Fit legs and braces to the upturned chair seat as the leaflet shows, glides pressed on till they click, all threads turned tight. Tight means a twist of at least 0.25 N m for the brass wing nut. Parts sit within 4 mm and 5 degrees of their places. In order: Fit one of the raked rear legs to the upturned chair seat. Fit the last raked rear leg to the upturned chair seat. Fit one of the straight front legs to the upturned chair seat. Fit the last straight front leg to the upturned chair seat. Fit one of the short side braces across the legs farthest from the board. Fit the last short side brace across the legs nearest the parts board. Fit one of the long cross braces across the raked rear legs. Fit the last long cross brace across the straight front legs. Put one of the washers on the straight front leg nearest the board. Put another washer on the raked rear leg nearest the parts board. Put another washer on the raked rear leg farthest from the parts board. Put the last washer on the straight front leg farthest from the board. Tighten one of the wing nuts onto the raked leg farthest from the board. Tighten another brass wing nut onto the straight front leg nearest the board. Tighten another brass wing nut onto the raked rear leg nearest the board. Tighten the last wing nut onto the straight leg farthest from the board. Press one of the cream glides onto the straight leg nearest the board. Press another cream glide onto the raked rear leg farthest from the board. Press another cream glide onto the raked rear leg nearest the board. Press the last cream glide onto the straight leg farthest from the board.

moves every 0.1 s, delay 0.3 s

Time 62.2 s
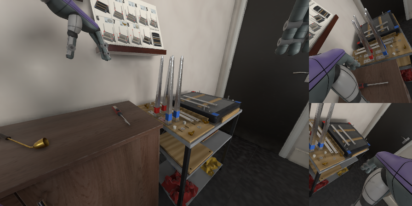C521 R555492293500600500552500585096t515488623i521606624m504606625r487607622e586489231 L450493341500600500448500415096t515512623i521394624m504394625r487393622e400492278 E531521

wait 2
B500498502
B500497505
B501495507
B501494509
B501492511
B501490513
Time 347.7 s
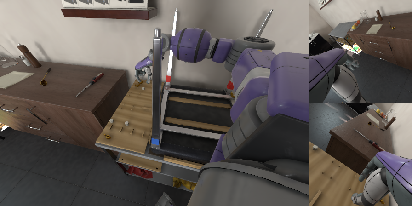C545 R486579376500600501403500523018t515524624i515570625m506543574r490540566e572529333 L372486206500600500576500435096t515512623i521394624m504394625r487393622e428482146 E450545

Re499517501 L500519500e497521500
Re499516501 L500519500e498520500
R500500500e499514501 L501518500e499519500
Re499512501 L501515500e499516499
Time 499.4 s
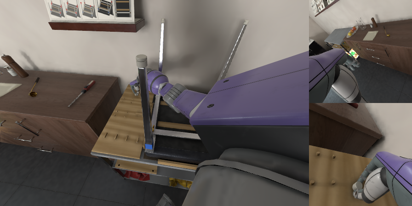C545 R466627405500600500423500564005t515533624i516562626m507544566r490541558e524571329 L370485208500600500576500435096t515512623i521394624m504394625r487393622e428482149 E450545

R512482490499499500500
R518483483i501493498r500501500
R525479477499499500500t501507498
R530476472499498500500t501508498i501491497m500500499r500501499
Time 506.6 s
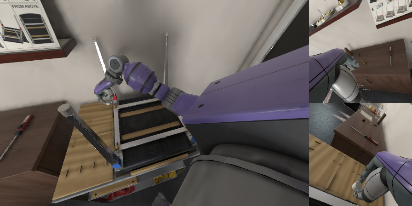C545 R437596349500600500402500482005t515533625i516562626m507545565r490542558e523574328 L366486211500600500576499435096t515512623i521394624m504394625r487393622e426481151 E450545

R481501487500495500500 B500500478
R482500488500496501500 B500500478
R483499487500496500500 B500500479
R484500487500496500500 B500500481
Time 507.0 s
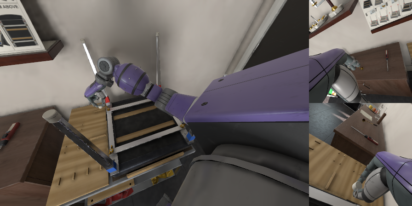C545 R429596344501600500403500477005t515533625i516562626m507545565r490542558e515574327 L366486211500600500576499435096t515512623i521394624m504394625r487393622e426481152 E450545

R485500488500496500500 B500500481
R486501488500497500500 B500501482
R487499489500497500500 B500501483
R487499490500497500500 B500500485
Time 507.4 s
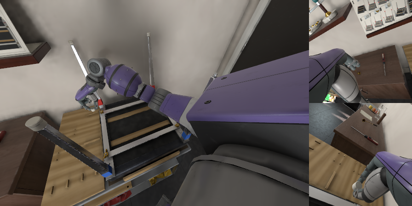C545 R422596338500600500404500470005t515533625i516562626m507545565r490542558e508573325 L366486211500600500576499435096t515512623i521394624m504394625r487393622e426481152 E450545

R489500491500497500500 B500500486
R490501492500497501500 B500500487
R491500492 B500500488
R492499492500498500500 B500500490
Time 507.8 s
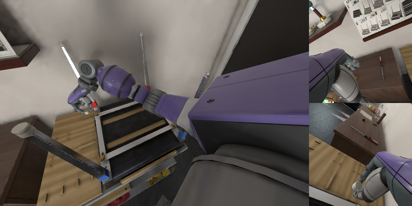C545 R416596334501600500406500466005t515533625i516562626m507545565r490542558e503572323 L366486211500600500576499435096t515512623i521394624m504394625r487393622e426481152 E450545

R494500494 B500500491
R494500495500498500500 B500500493
R495500496 B500500494
R497500497 B500500496
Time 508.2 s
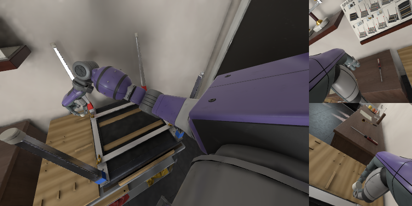C545 R413596331500600500407500463005t515533625i516562626m507545565r490542558e500571322 L366486211500600500576499435096t515512623i521394624m504394625r487393622e425481152 E450545

R498500498 B500500497
hold
hold
R500500500
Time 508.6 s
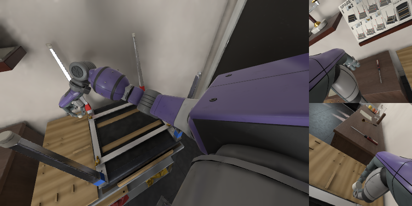C545 R411596329500600500408500462005t515533625i516562626m507545565r490542558e499570321 L366486211500600500576499435096t515512623i521394624m504394625r487393622e425481152 E450545

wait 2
R500496500
R500491500
R500489500
R500488500
R501484499
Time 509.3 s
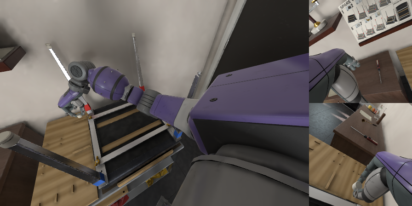C545 R411595329500600500408500462005t515533625i516562626m507545565r490542558e498570321 L366486211500600500576499435096t515512623i521394624m504394625r487393622e425481152 E450545

R501477499
R502466498
R502454496
R504444493
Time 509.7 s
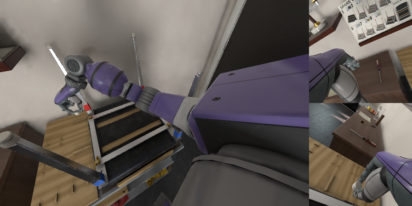C545 R411589329500600500408500462005t515533625i516562626m507545565r490542558e497568322 L366486211500600500576499435096t515512623i521394624m504394625r487393622e425481152 E450545

R506438491
R508434488
R510436486i501492497r500500501
R512435484500500501500t501505499i501493498e496460509
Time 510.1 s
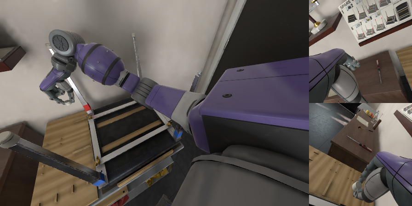C545 R412568327500600500408500462005t515533625i516562626m507545565r490542558e495561324 L366486211500600500576499435096t515512623i521394624m504394625r487393622e425481152 E450545

R513435483501499501500e504453513
R516436482501499502500t501508498i501493498e509448514
R517438480501499502500t501509497i501492497m500500499r500500499e510449510
R519438478501499503500t501510497i501491497m500500498r500501498e512448507
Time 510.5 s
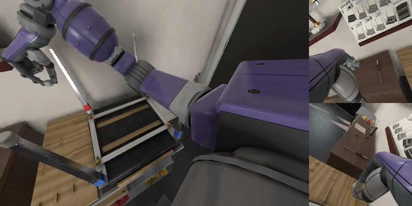C545 R417541321499600500408499462006t515532625i516561625m507545565r490542559e491546327 L366486211500600500576499435096t515512623i521394624m504394625r487393622e425481152 E450545

R521440477501499503500t500508498i501492498e510451502
R524440476502499504500t500509497i501491497r500501498e512452499
R526442476503499505500t500508498i501492498m500500499e515454498
R529443476503498506500t501505499i501495499e516457495
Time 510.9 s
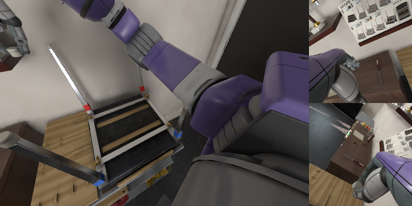C545 R424515312495600503408497460005t516533624i516560625m507545564r490543557e495524331 L366486211501600500576499435096t515512623i521394624m504394625r487393622e425481152 E450545

R531445475503497506500m500500501r500499501e519458493
R534447475504497507500i501494498m500500502r500499502e522460492
R538450475504497508500t500506498e521466492
R544454477505497510500
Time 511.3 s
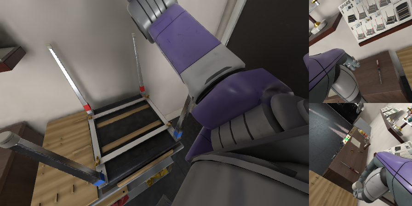C545 R435491302488599507410492458005t515532625i516561626m507545563r490543556e501505330 L366486211501600500576499435096t515512623i521394624m504394625r487393622e425481152 E450545

R548459480506496511500
R550468484506496511500m499500501
R551476490506496510500
R550488497505497509500t501507498i501493498
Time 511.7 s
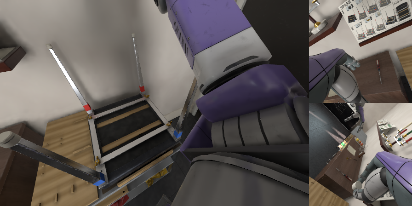C545 R451470292475596514413484453005t515532624i516561625m507545565r490542558e509490327 L366486211500600500576500435096t515512623i521394624m504394625r487393622e425481152 E450545

R548498503504500508500t501508498i501492498m500500499e539503510
R547509510503503505500t501510497i501491497m500500498r500500499e548510513
R548517516502505503500t501511497i502489497e547518514
R549527523501507501500t501512496i502488496r500501498e545527515
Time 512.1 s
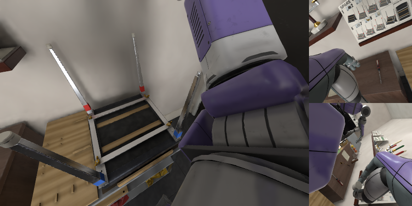C545 R472462289460589520419475448005t515533624i516561625m506545566r490542558e520486328 L366486211501600500576499435096t515512623i521394624m504394625r487393622e425481152 E450545

R545535527499509498500m500500499e541534514
R541540530496512495500e540536510
R538543531494513492500i502488496e545538505
R536545532493514491500t501512497e549539499
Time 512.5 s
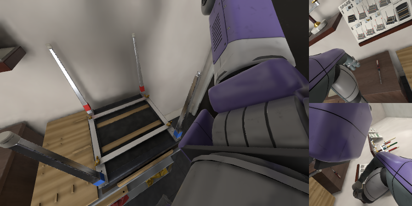C545 R492470296458587526415473454004t515533624i516560625m506545564r490543556e540494334 L366486211500600500576500435096t515512623i521394624m504394625r487393622e425481152 E450545

R534546531491515490500e555540491
R532550531489515489500
R531550529489514489500
R531550525488513489500e572521447
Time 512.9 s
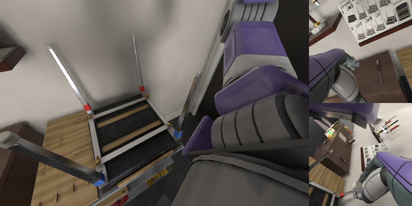C545 R509489309472593525406478474004t515533624i516560625m506545563r490543556e560510336 L366486211500600500576500435096t515512623i521394624m504394625r487393622e425481152 E450545

R531549521487512489500e560514444
R528544515488509491500e542510452
R524537509491506493500e529508461
R519528502495503496500e519509471
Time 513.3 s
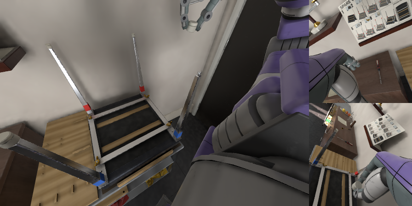C545 R523510320491599512400491496004t515533624i516560625m506545563r490543556e589524321 L366486211501600500576499435096t515512623i521394624m504394625r487393622e425481152 E450545

R513518498498501498500e512507480
R507509498
Rt501508498i501492498
R500500500t500505499i500495499r500499501
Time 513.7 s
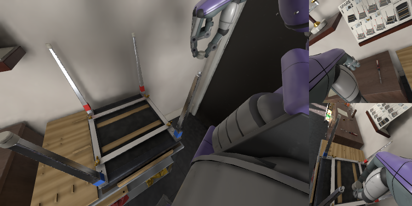C545 R532525322499600500400499504004t515533624i516560625m506545563r490543556e603528303 L366486211501600500576499435096t515512623i521394624m504394625r487393622e425481152 E450545

Rm500500501
R500500499m500500502r500499502
R499502496i501494498
R498504492
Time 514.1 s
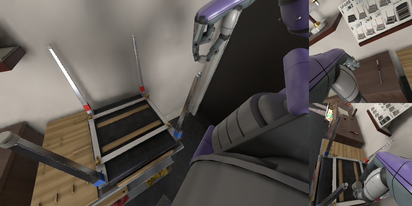C545 R533526322500600500400500504005t515533624i515561626m506545563r490543556e605529300 L366486211500600500576499435096t515512623i521394624m504394625r487393622e425481152 E450545

R497506490
R497506490
R498505494
R500504498
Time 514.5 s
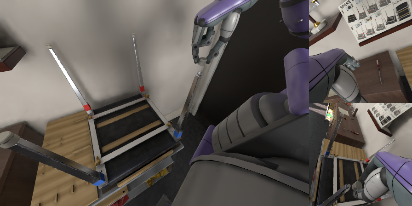C545 R533527320500600500400500504005t515532625i516561625m506544565r490542558e605529299 L366486211500600500576499435096t515512623i521394624m504394625r487393622e425481152 E450545

R500503500
hold
hold
hold
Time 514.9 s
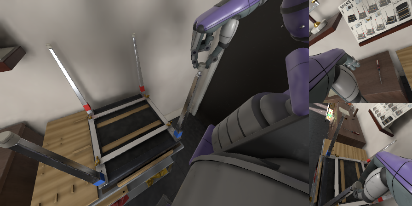C545 R532529318500600500400500504005t515532625i516561625m506544565r490542558e606530297 L366486211500600500576499435096t515512623i521394624m504394625r487393622e425481152 E450545

hold
R500501500
hold
R500502500
R500502500
hold
R500501500
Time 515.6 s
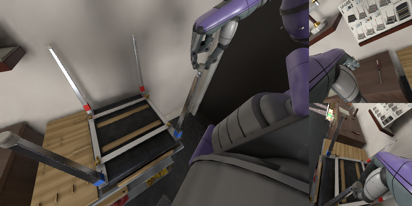C545 R532530318500600500400500504005t515532625i516561625m506544565r490542558e606530297 L366486211500600500576499435096t515512623i521394624m504394625r487393622e425481152 E450545

hold
R500501500
R500501500
R500502500
R500502500
